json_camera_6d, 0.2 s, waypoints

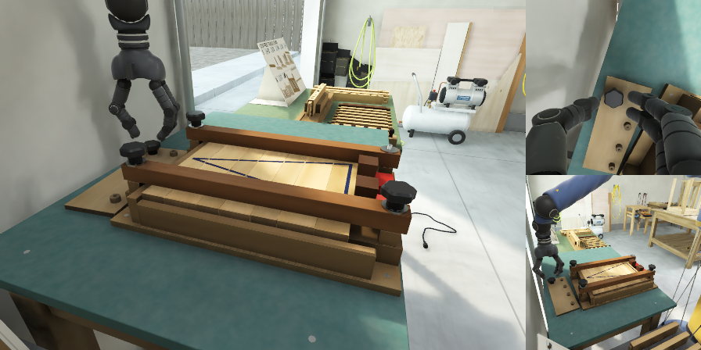R -268 -107 712, -1 88 47, 100 3 -2, 45, tips 0 -34 177, 15 33 179, -15 33 178. Base. Camera 310, 1 -89 -46
{"arm": {"position": [-0.268, -0.107, 0.712], "rotation": [0.027, -0.466, 0.884, 1.000, 0.025, -0.018], "gripper": 0.045, "thumb": [0.000, -0.034, 0.177], "index": [0.015, 0.033, 0.179], "middle": [-0.015, 0.033, 0.178]}, "base": [0.000, 0.000, 0.000]}

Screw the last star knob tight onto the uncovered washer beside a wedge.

{"arm": {"position": [-0.269, -0.094, 0.718], "rotation": [0.027, -0.467, 0.884, 1.000, 0.017, -0.022], "gripper": 0.045, "thumb": [0.000, -0.034, 0.177], "index": [0.015, 0.033, 0.178], "middle": [-0.015, 0.033, 0.178]}, "base": [0.000, 0.000, 0.000]}
